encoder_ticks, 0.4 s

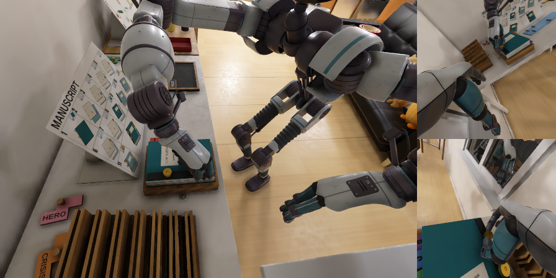R joints 136 14 -102 87 -49 53 128, 669 218 82, -2 3 -100, -36 93 4, 8, tips 22 38 133, 28 76 135, 9 56 78. L joints 97 116 -57 132 106 -49 -5, 475 479 157, 0 0 -100, -92 39 0, 119, tips 22 14 152, 30 -130 154, 6 -130 154. Torso joints 284. Base. Camera 820 481 614, -37 -52 -77, -86 50 8
3593,2206,885,3043,1488,2653,3503,8,22,38,133,28,76,135,9,56,78,3150,3369,1399,3549,3259,1486,1991,119,22,14,152,30,-130,154,6,-130,154,284,0,0,2048

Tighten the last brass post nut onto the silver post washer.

3593,2206,885,3043,1488,2653,3503,0,27,48,128,28,66,130,9,55,79,3150,3369,1400,3550,3259,1486,1991,119,22,14,152,30,-130,154,6,-130,154,284,0,0,2048
